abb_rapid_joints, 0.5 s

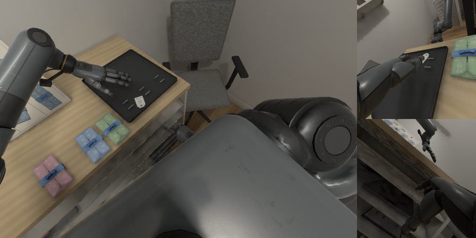R joints -60 8 -22 116 -31 18 20, 299 -162 714, 58 15 -80, 77 20 60, 70, tips 19 -12 122, 29 104 124, 6 45 76, -13 40 67. L joints 65 30 -48 75 103 -84 -69, 579 -14 911, 1 -7 -100, 48 87 -6, 47, tips 71 -87 87, 34 -146 92, 6 -156 97, -22 -146 95. Torso joints 615. Base. Camera 100 -38 1349, 36 -28 -89, -61 -79 0
T_ROB_R: MoveAbsJ [-60.2,7.8,-22.2,116.1,-30.6,17.6,19.8], vmax, fine, tool0;
T_ROB_R: g_MoveTo 69.9;
T_ROB_R: Set_thumb [19.1,-11.8,122.4];
T_ROB_R: Set_index [28.8,103.9,124.2];
T_ROB_R: Set_middle [5.6,45.2,76.2];
T_ROB_R: Set_ring [-13.1,40.3,67.1];
T_ROB_L: MoveAbsJ [64.7,29.8,-48.3,74.6,102.8,-84.2,-69.4], vmax, fine, tool0;
T_ROB_L: g_MoveTo 47.4;
T_ROB_L: Set_thumb [70.8,-87.2,86.6];
T_ROB_L: Set_index [33.7,-146.0,92.4];
T_ROB_L: Set_middle [5.6,-156.2,96.7];
T_ROB_L: Set_ring [-22.1,-146.5,94.7];
Set_torso [614.6];
Set_base [0.0,0.0,0.0];

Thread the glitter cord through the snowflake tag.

T_ROB_R: MoveAbsJ [-59.5,7.3,-21.6,113.5,-26.0,23.4,15.4], vmax, fine, tool0;
T_ROB_R: g_MoveTo 49.9;
T_ROB_R: Set_thumb [17.1,2.1,124.0];
T_ROB_R: Set_index [28.2,89.6,125.1];
T_ROB_R: Set_middle [5.6,44.1,74.6];
T_ROB_R: Set_ring [-13.2,40.3,66.5];
T_ROB_L: MoveAbsJ [64.8,29.8,-48.3,74.6,102.8,-84.3,-69.3], vmax, fine, tool0;
T_ROB_L: g_MoveTo 47.6;
T_ROB_L: Set_index [33.8,-145.9,92.5];
T_ROB_L: Set_middle [5.6,-156.3,96.6];
T_ROB_L: Set_ring [-22.3,-148.1,93.3];
Set_torso [613.7];
